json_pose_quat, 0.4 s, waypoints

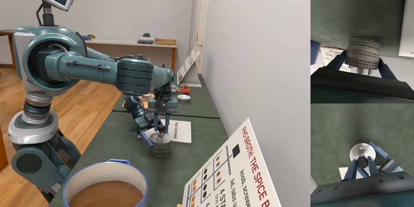R 412 -236 108, 0 -1 -100, -96 28 0, 30. L 410 -231 48, 35 -79 -50, 92 39 1, 88. Base. Camera 100 -1020 531, 32 88 -36, 95 -32 4
{"right": {"position": [0.412, -0.236, 0.108], "rotation": [0.003, 0.599, -0.801, 0.004], "gripper": 0.030}, "left": {"position": [0.410, -0.231, 0.048], "rotation": [0.420, 0.479, 0.722, -0.271], "gripper": 0.088}, "base": [0.000, 0.000, 0.000]}

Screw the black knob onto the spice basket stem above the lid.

{"right": {"position": [0.413, -0.235, 0.105], "rotation": [0.003, 0.591, -0.807, 0.004], "gripper": 0.044}, "left": {"gripper": 0.080}}
